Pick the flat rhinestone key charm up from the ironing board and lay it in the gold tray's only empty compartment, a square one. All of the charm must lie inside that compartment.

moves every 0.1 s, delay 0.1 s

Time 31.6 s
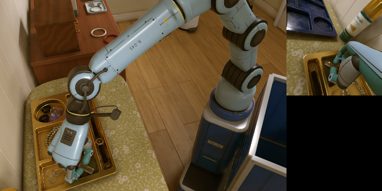C546 R458664332502600505459505409004t521539628i522569630m508553575r488551567l474550561e552568412

R499504501496500502500
R499503501
hold
hold
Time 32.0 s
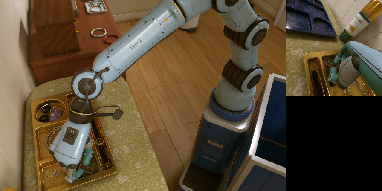C546 R457665332500600500459500409004t521539628i522569630m508553575r488551567l474550561e553568413

Rt500514493i503486492m500501499r500501499l500500499
hold
hold
hold
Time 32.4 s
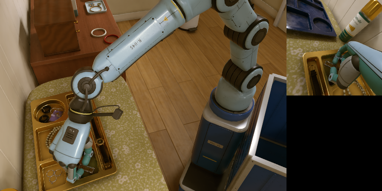C546 R457665332500600500459500409004t520539628i524568630m508554575r488552566l474550560e553568413

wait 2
R501500500t501509496i500491495
R501498500t500502499i499498499
R501494500t500499500i500501500
R501488500
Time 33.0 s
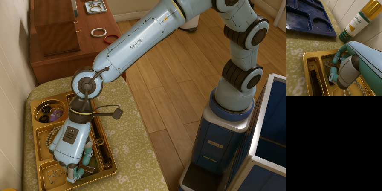C546 R457665332500600500459500409004t520539628i524568630m508554575r488552566l474550560e553568413

R502477501t500498500i500502500
R505467504499500501500t500497500i499505500m500499504r500498503l500498502
R511456509498500503500t501494500i498508500m500498508l500499504
R519449514496500505500t500492500i497510499m500498509r500498508l501497505
